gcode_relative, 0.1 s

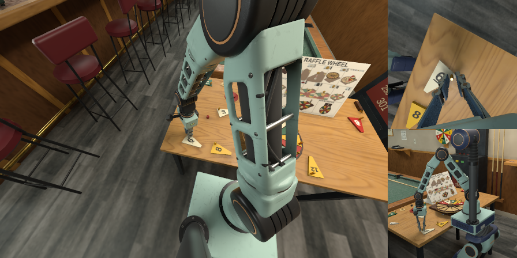R 321 263 34, 0 0 -100, 75 66 0, 21. Base. Camera -14 151 659, 50 12 -86, 24 -97 0

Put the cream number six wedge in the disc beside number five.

G91 G1 X0.0 Y0.0 Z0.0 A0.0 B0.0 C0.0 S0.0
